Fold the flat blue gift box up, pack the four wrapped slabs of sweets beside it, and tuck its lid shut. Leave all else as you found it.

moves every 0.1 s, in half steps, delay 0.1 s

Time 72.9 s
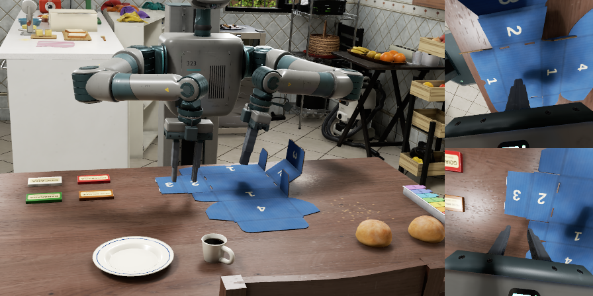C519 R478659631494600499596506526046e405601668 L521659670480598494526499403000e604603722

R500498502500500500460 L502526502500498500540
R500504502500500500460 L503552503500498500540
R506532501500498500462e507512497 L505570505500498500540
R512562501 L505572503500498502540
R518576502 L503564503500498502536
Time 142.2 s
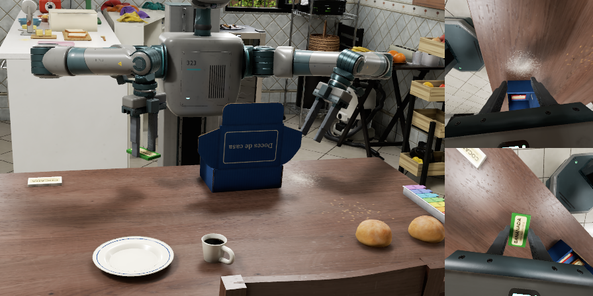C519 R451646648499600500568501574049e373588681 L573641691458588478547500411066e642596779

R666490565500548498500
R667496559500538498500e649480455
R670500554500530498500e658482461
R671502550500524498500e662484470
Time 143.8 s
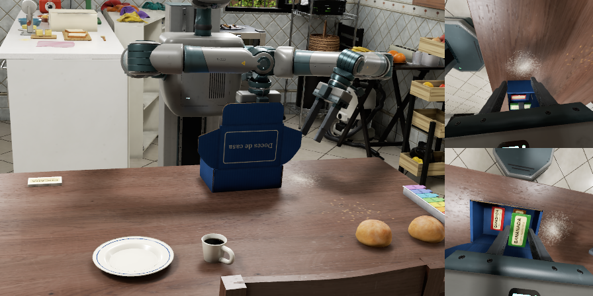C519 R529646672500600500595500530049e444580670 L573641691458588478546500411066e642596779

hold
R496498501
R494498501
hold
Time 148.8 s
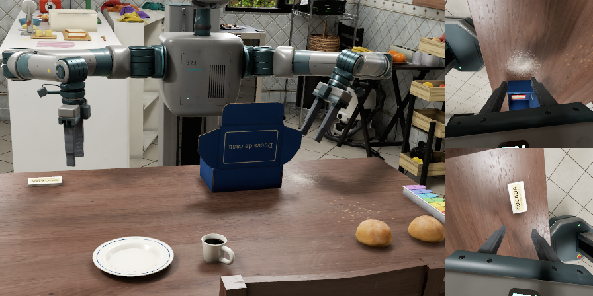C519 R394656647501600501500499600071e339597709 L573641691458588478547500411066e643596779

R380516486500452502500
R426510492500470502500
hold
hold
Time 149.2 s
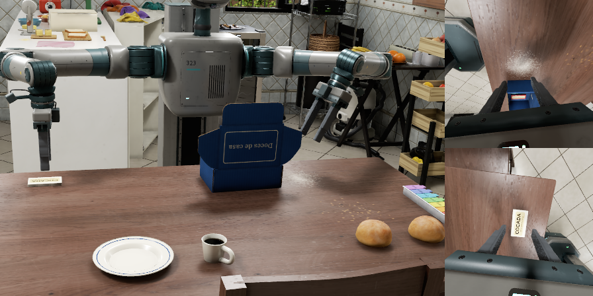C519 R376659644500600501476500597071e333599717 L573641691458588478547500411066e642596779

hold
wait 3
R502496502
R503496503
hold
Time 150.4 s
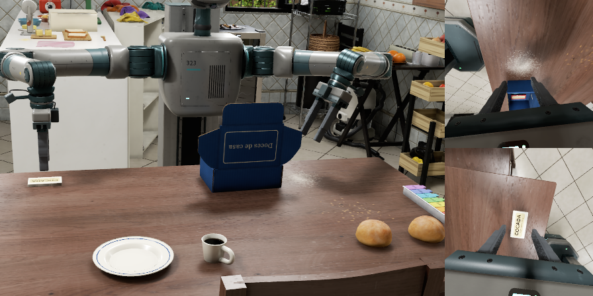C519 R376659644500600500475500597071e333599718 L573641691458588478547500411066e642596779

R500522502500498500500
R499544504
R497558503
R497558503500498500500
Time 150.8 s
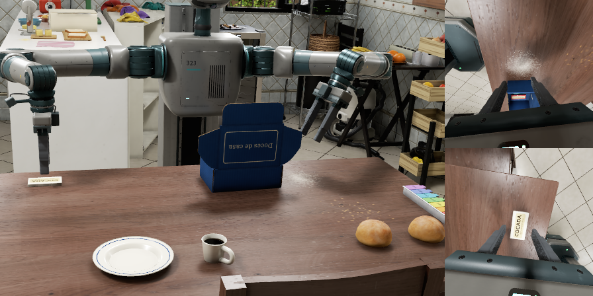C519 R376663644500600500474499597071e333600718 L573641691458588478547500411066e642596779

R500548502
R500540502
R500526502
hold
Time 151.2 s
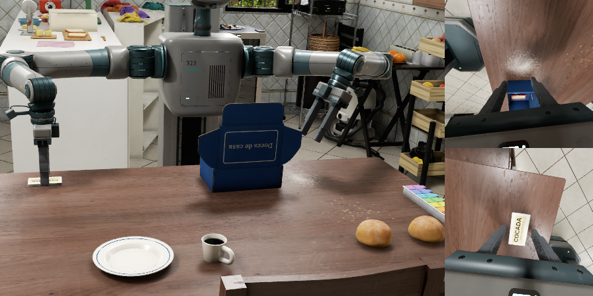C519 R376671644500600501473499596071e333602718 L573641691458588478547500411066e642596779

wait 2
R502498502
hold
R502498502500500500475
hold
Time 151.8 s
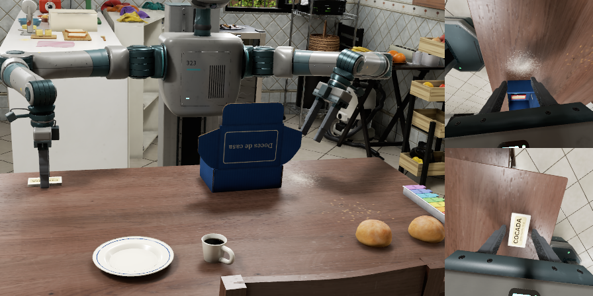C519 R376672644500600500473500596071e333602718 L573641691458588478547500411066e642596779

hold
hold
R500492502
R500472500
R504444501
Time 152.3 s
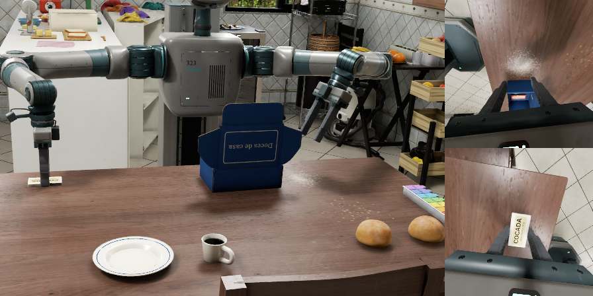C519 R376672645500600501473499596049e333602718 L573641691458588478547500411066e642596779

R521410505498508500500
R547392508498518500500
R589404514500536500500e527472461
R627430518500550500500e542470442
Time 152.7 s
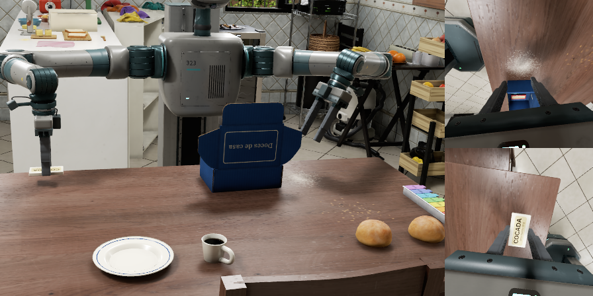C519 R378661645500600500476500597049e333600717 L573641691458588478547500411066e642596779

R653456522502560500500
R662470526502564500500
R666476527500568500500
R668478527500568500500
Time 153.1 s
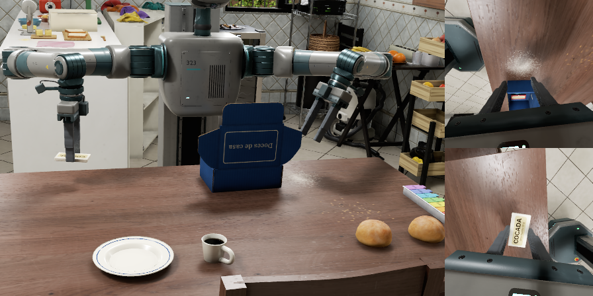C519 R399652647500600500505500600049e340596708 L573641691458588478547500411066e642596779

R668478527500568498500e589476413
R668478527500568498500e599470413
R668478527500568498500e607468415
R668478527500568498500e614466419
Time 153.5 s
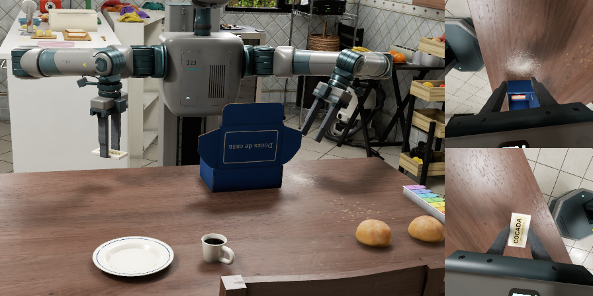C519 R426649651499600500541500591049e353592694 L573641691458588478546500411066e642596779

R668480527500568500500e624470421
R668480527500566500500e631470427
R668484529500560498500e640470433
R667488531500554498500
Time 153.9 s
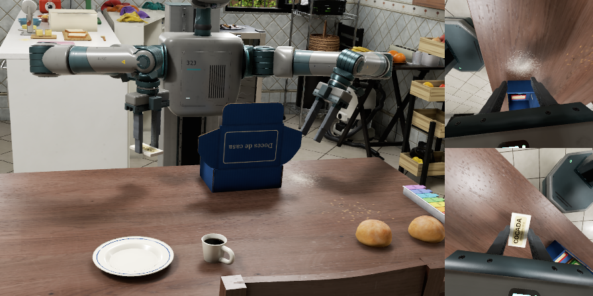C519 R452646655499600500571500571049e372587681 L573641691458588478547500411066e642596779

R666494535500546498500
R666500537500540498500
R666504539498536498500e653486464
R664504538498532500500e656488473
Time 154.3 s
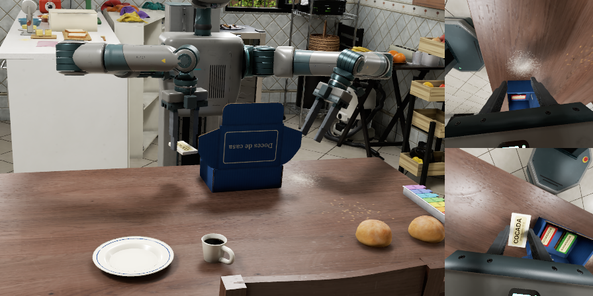C519 R478645659499600501587500549049e395583672 L573641691458588478547500411066e643595779

R650504535498528500500e645488483
R632504533500524498500e631492490
R589502524500516498500e591498496
hold
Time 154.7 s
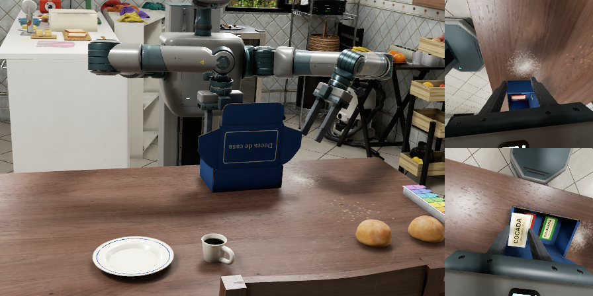C519 R503646664499600500594501534049e418581669 L573642691458588478547500411066e643596779

R515500505
hold
hold
hold
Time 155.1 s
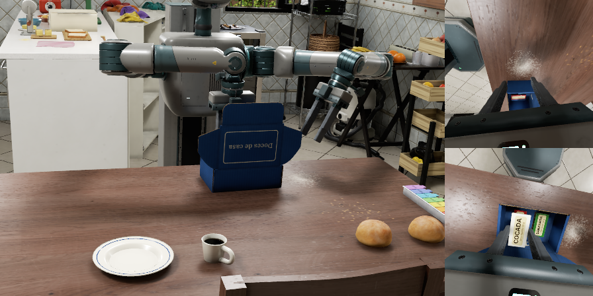C519 R509646666500600500595500531049e424581668 L573641691458588478546500411066e642596779

hold
hold
R496498501
hold
R496498501
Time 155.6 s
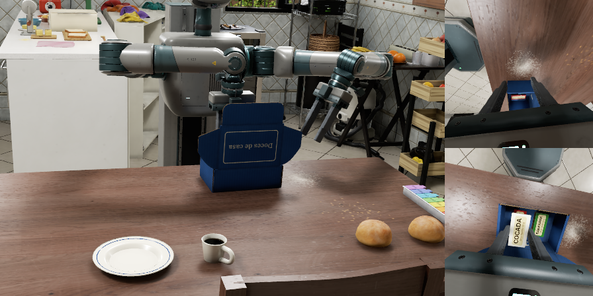C519 R509646666500600500595500531049e424581668 L573641691458588478547500411066e643596779

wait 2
R498522502
R498548502
R498578502
R498592502
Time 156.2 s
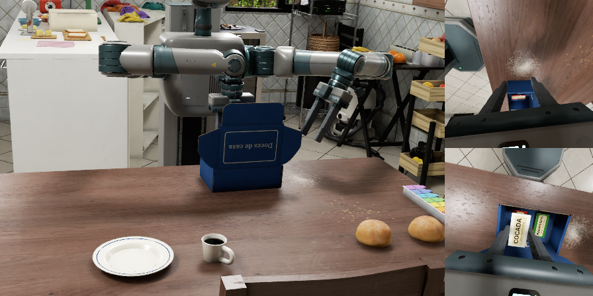C519 R509649666500600500595500531049e424582668 L573641691458588478547500411066e643596779

R498588502
R498574502e503544495
R498556502e505528497
R498540502e500520498
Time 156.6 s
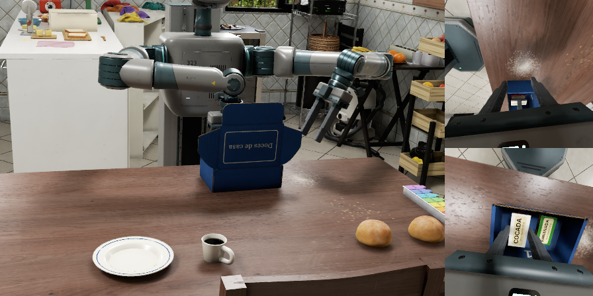C519 R509663666500600501595500531049e424591667 L573642691458588478547500411066e643596779

R498524502
hold
hold
hold
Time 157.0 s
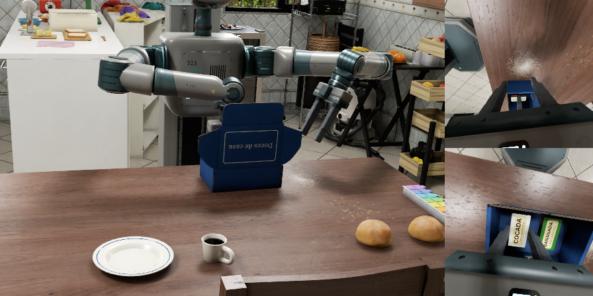C519 R509668666500600500595500531049e424593667 L573641691458588478547500411066e643596779

hold
R498498502500500500522
hold
hold
hold
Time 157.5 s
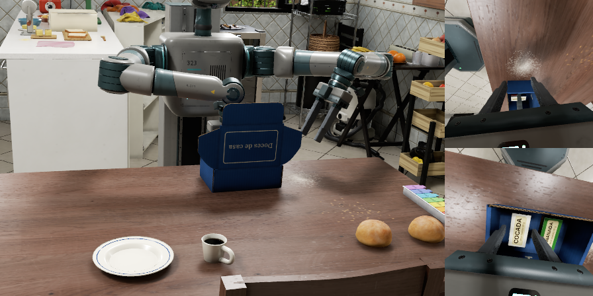C519 R509668666500600500595500531071e424593667 L573641691458588478547500411066e643596779

R500476502 L498494491501502494500
R500438502 L500488471505506485500
R500394500 L502484453511508478500
R498360500 L505480442514510472500
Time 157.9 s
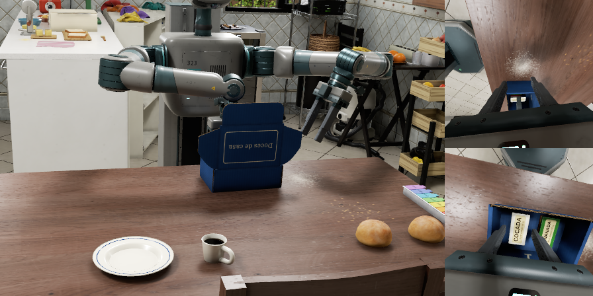C519 R509664666500600500595500531071e424592667 L574641689461590480545500411066e642595777

R490340498500490500500 L506480438515510469500
R481332494500470500500e490414518 L506478436513512468500e442452391
R466344486500442500500e478426518 L502476437514512466500
R452370477500414500500 L497476438513510468500
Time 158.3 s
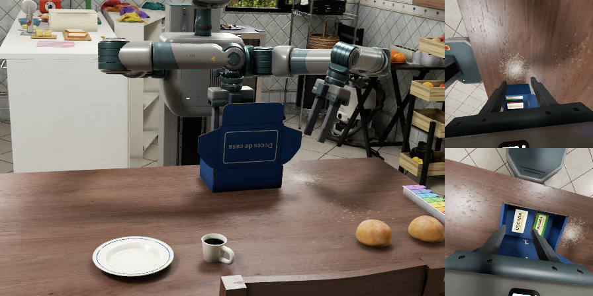C519 R508640665500600500592500539071e423580669 L575638679475596489540500408066e635589761

R439396472500394500500 L487480440511510470500
R432412466500384500500e455482509 L475486445510508474500
R437424459500380500500e458468513 L467490456507508479500
R446436449500378500500e469472512 L460492467503504484500
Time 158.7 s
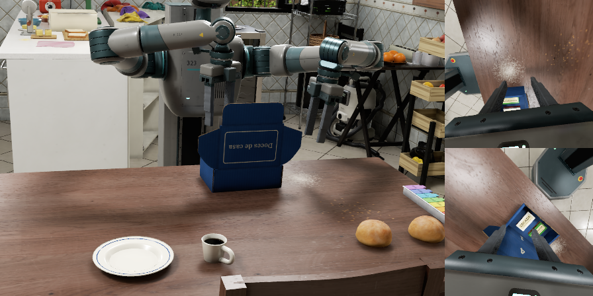C519 R499623660500600500558500581071e417573671 L573635669489599497534501406066e624582746

R462454430498380500500e489490504 L458494476502504490500
R479476409498382500500e513512495 L457498480502502492500
R491508402498394500500e525520491 L457500480501502494500
R499550422498420502500e523522491 L455502480501502494500
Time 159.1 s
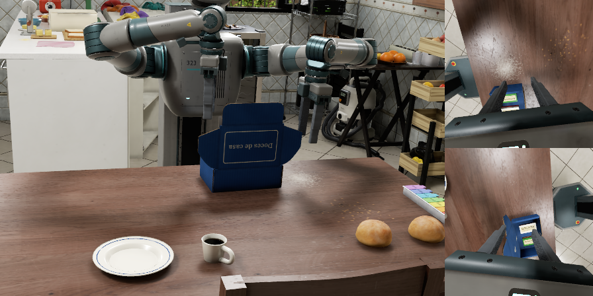C519 R493616649501600500498500600071e413570672 L566635665496600499533500405066e616579737

R499584451498450502500e504532491 L453500481501502494500
R499604477e494544489 L452498483501502494500
R498598491 L456498486501502494500
R498568500
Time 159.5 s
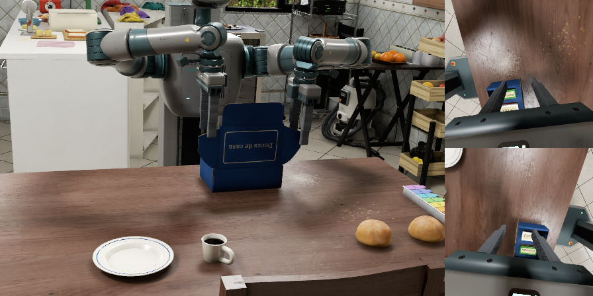C519 R493628641500600500470500595071e415574671 L559635662499600500532500405066e610578732

L485500495
hold
R501502504500500500500 L498498502
R500500502
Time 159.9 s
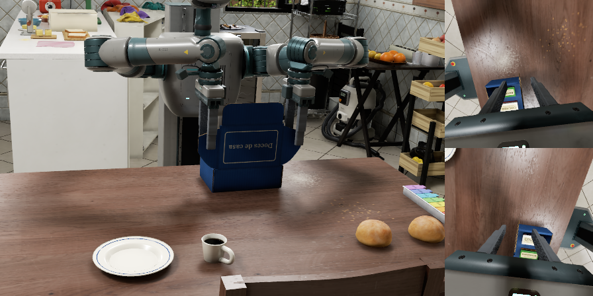C519 R493635640500600500469500595071e414578670 L557635661500600500531500405066e607577729

hold
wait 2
R502496502 L500496502
hold
L500496502
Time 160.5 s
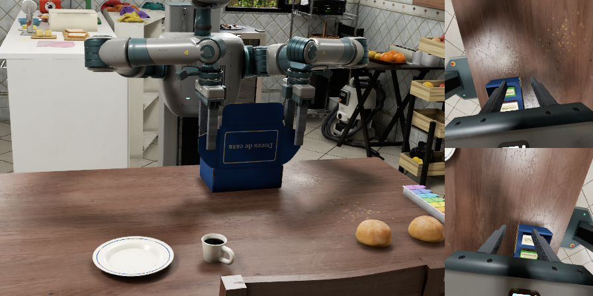C519 R493635640500600500469500595071e414579670 L556635661500600500531500405066e607577729

hold
hold
R500498502500528500460 L500498500500472500460
R497500503500558500460 L498498500500444500460
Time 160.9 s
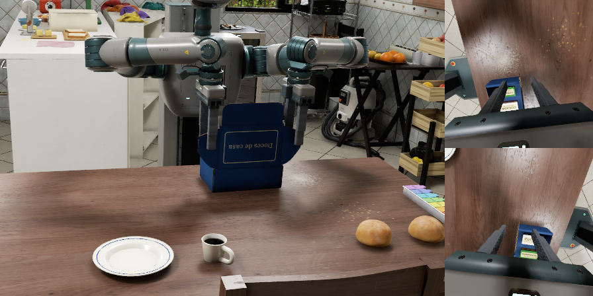C519 R493635640500600500469500595066e414578670 L556635661500600500531500405066e607577729

R495500511500582500460 L494498507500420500460e498490502
R496500520500592500478 L490498516500410500483e501484506
R496498528500594500500 L487496524500406500500
R499498531500596500497e495484505 L484496525500404500500
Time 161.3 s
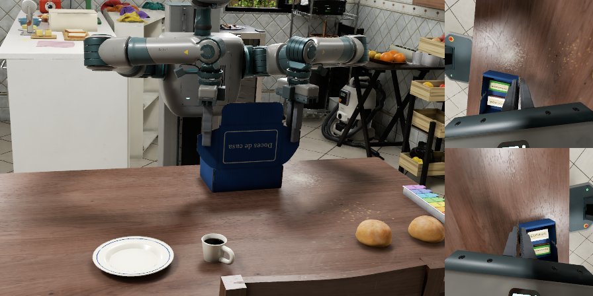C519 R493635642500600500511500599009e413578670 L556635662500600500566500425008e607576729

R503498531500596500500e497482505 L481496522500404500500
R504498529500598500505e503480505 L479496520500404500500
R508498528500598500500 L478496518500404500496
R512498529500598500500 L474496515500404500497
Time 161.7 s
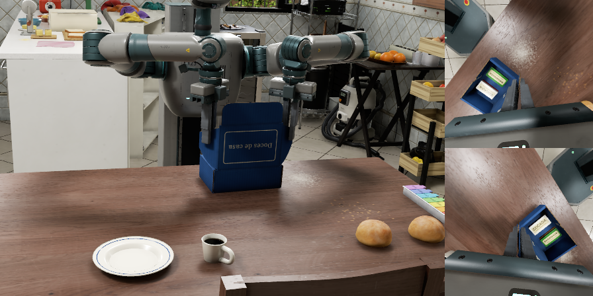C519 R494635646500600500558500581009e412575671 L553635665500600500595500468002e607573731

R515498524500594500500 L473498510500408500506
R511498517500568500500 L480498508500434500500
R508498510 L487498505500462500500
R503498505500516500497
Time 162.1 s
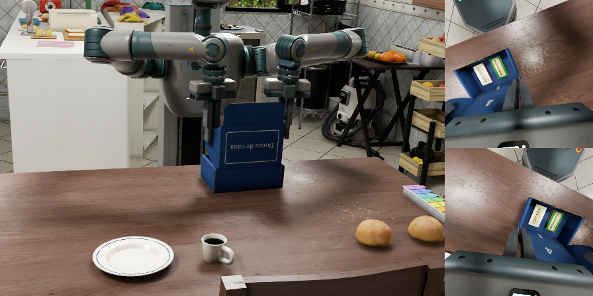C519 R496635650500600500588500547009e413573671 L549635666500600500599500512007e606570730

hold
R500498502500502500500
R498498502500500500504 L502498502500500500496
hold
